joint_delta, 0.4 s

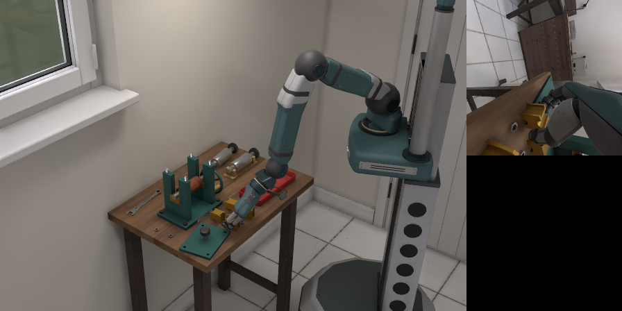R joints -37 53 116 -39 -50, 511 320 33, 56 -15 -81, 26 97 0, 44, tips 15 17 124, 24 76 126, 6 76 125. Torso joints 658. Base. Camera 168 1896 1266, 18 -84 -52, -98 -21 0

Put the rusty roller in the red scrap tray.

R500469515515500512t500494500i499507500m500508500 B500500500
